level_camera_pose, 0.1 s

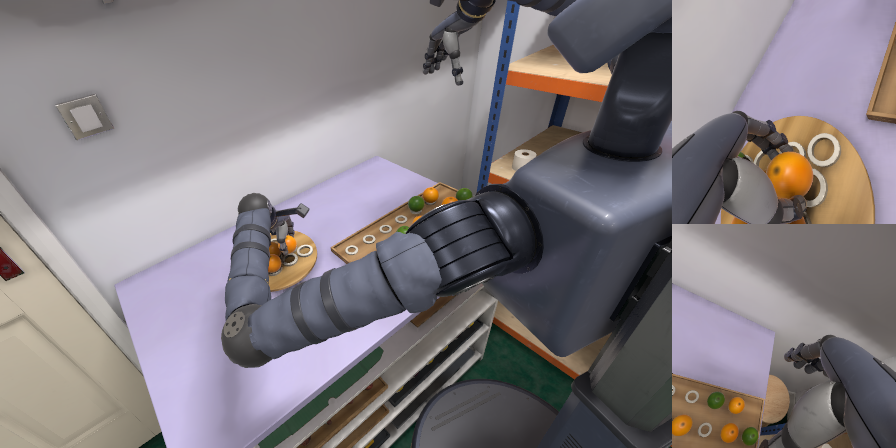R 219 253 844, 0 100 0, -38 0 92, 96, tips 15 -12 123, 21 106 124, 4 106 125, -13 107 122, -28 104 102. L -209 625 730, 0 100 0, -4 0 -100, 43, tips 15 -18 124, 24 -75 125, 6 -76 125, -10 -43 56, -22 -42 51. Base. Camera 706, -7 62 78, 99 11 0
R555563461500600500462500592096t500500500i500500500m500500500r500500500l500500500 L448656433500600500496500400043t500500500i500500500m500500500r500500500l500500500 B500500500

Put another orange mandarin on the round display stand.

L448656433500600500495500400028t500483497i499508499m500510498l500500501
